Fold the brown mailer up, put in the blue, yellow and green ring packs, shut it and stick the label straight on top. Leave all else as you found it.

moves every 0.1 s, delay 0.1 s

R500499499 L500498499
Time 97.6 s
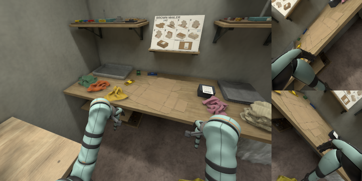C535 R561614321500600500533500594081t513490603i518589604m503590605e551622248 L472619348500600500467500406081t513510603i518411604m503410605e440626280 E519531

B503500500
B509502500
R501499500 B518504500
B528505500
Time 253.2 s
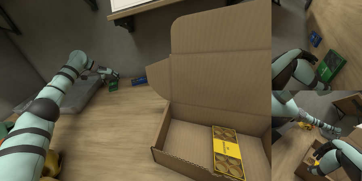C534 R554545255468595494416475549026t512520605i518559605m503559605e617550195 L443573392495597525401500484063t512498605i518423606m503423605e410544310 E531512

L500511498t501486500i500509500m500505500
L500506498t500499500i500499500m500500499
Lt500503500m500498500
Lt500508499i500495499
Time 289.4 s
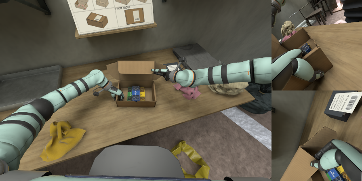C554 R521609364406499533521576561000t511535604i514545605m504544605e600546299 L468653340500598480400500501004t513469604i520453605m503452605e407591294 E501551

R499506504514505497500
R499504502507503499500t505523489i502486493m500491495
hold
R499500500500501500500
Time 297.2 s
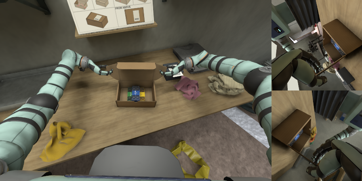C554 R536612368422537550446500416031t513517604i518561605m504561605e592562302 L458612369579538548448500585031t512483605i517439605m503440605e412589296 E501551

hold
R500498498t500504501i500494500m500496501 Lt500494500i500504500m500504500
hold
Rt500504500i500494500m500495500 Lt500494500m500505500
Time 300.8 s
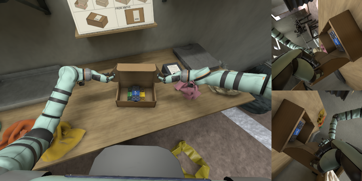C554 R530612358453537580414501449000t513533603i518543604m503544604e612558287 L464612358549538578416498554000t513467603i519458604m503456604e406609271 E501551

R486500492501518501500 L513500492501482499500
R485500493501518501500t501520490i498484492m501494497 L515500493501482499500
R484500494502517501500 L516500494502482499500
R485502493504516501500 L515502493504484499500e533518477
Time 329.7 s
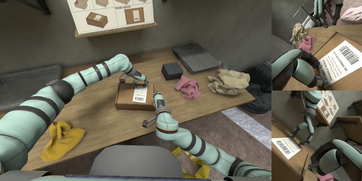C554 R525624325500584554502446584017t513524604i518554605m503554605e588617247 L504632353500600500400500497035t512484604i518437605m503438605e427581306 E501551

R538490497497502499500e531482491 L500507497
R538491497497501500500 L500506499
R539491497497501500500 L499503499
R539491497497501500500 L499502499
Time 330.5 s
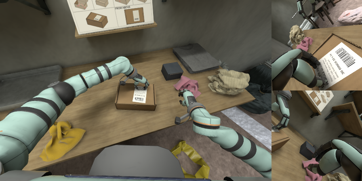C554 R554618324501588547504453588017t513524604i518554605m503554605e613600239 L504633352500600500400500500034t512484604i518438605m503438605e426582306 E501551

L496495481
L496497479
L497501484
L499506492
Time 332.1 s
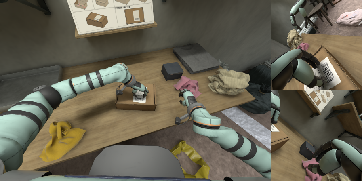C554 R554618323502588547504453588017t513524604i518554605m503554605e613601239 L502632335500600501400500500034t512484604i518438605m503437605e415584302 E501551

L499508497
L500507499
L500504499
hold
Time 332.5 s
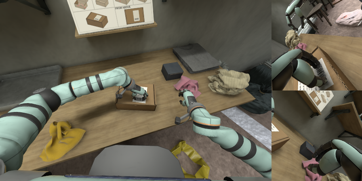C554 R554618324502588547504453588017t513524604i518554605m503554605e613601239 L502635333500600500400500501033t512484604i518438605m503438605e415586300 E501551

L499498499
L499492499
L498487500
L495485500
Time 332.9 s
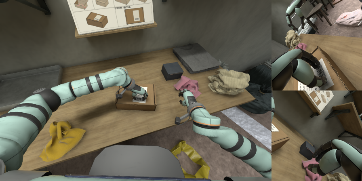C554 R554618324502588547504453588017t513524604i518554605m503554605e613601239 L502634333500600500400500500034t512484604i518438605m503438605e415585301 E501551

L487484500
L474484502
L464485504
L459486505
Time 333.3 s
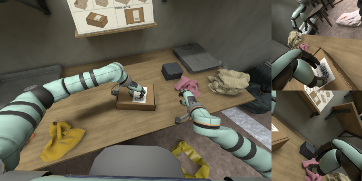C554 R554618324501588547504453588017t513524604i518554605m503554605e613601239 L496628334500600500400500500034t512484604i518438605m503438605e409581301 E501551

L457486505
L457485506
L458485506
L458486506
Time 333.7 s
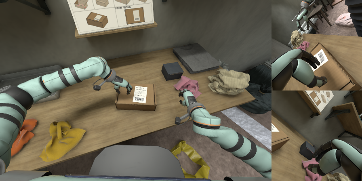C554 R554618324502588547504453588017t513524604i518554605m503554605e613601239 L478622336500600501400500500034t512484604i518438605m503438605e396576296 E501551

L457485505
L457485505
L467489504
L486494502
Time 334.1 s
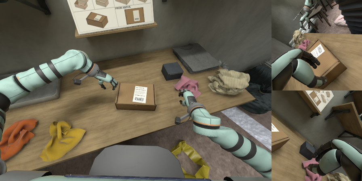C554 R554618324502588547504453588017t513524604i518554605m503554605e613601239 L459616339500600500400500500034t512484604i518438605m503438605e385570289 E501551

L498498500
hold
hold
hold
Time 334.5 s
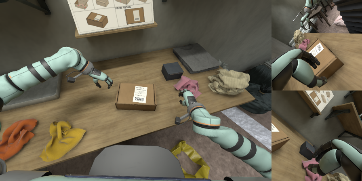C554 R554618324502588547504453588017t513524604i518554605m503554605e613601239 L455615340500600500400500501034t512484604i518438605m503438605e384569288 E501551

hold
R499498498
hold
hold
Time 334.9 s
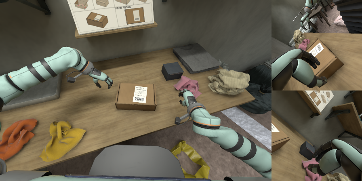C554 R554618323502588547504453588017t513524604i518554605m503554605e613601239 L455615340500600500400500500034t512484604i518438605m503438605e384569288 E501551

hold
hold
hold
hold
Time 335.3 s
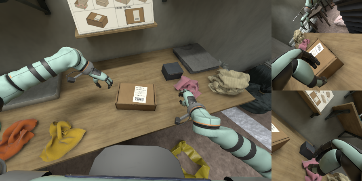C554 R554618323502588547504453588017t513524604i518554605m503554605e613601239 L455615340500600500400500500034t512484604i518438605m503438605e384569288 E501551

hold
hold
hold
hold
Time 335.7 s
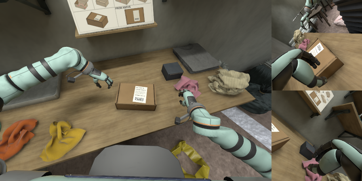C554 R554618323502588547504453588017t513524604i518554605m503554605e613601239 L455615340500600500400500500034t512484604i518438605m503438605e384569288 E501551

done
